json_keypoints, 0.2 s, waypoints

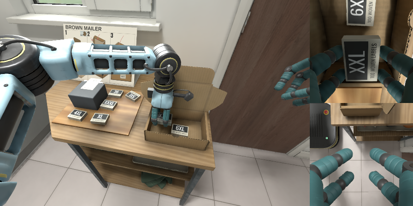R 470 -268 237, 0 39 -92, 100 0 0, 21, tips 19 -19 131, 19 19 131, -19 19 131, -19 -19 131. L 464 57 77, 0 0 -100, -100 0 0, 40, tips 19 28 130, 19 -28 131, -19 -28 131, -19 29 131. Base. Head 11 43. Camera 135 15 458, 72 15 -68, 20 -98 0
{"right": {"points": [469.8, -315.1, 347.1, 449.3, -267.9, 236.8, 490.5, -267.8, 236.9], "thumb": [18.6, -18.7, 131.1], "index": [18.6, 18.7, 131.3], "middle": [-18.6, 18.7, 131.2], "ring": [-18.6, -18.6, 131.3]}, "left": {"points": [464.9, 56.5, 197.3, 434.3, 56.9, 77.4, 494.5, 57.0, 77.2], "thumb": [18.6, 28.0, 130.5], "index": [18.6, -28.5, 130.7], "middle": [-18.6, -27.9, 130.6], "ring": [-18.6, 28.6, 130.6]}, "base": [0.0, 0.0, 0.000], "head": [0.201, 0.749]}

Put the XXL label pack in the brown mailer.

{"right": {"points": [469.9, -314.8, 347.2, 449.1, -267.7, 236.8, 490.8, -267.5, 236.9], "index": [18.6, 19.0, 131.3], "middle": [-18.6, 19.0, 131.3], "ring": [-18.6, -19.0, 131.4]}, "left": {"points": [468.5, 57.5, 157.8, 445.5, 57.7, 37.8, 490.8, 57.8, 37.7], "thumb": [18.6, 18.2, 128.3], "index": [18.6, -13.4, 127.1], "middle": [-18.6, -13.9, 127.0], "ring": [-18.6, 14.1, 127.3]}, "base": [0.0, 0.1, 0.000]}
